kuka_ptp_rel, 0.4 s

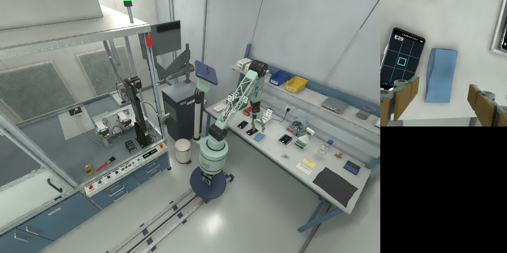R joints 14 34 130 -62 29 54, 560 -278 112, -7 -42 -90, -13 -89 43, 96. Torso joints 163. Base. Camera -970 -416 1450, 57 43 -70, 60 -80 0

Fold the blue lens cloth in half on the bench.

PTP_REL {A1 6.92, A2 -3.05, A3 -1.81, A4 26.53, A5 -5.45, A6 -32.18}
GRIP(109.4)
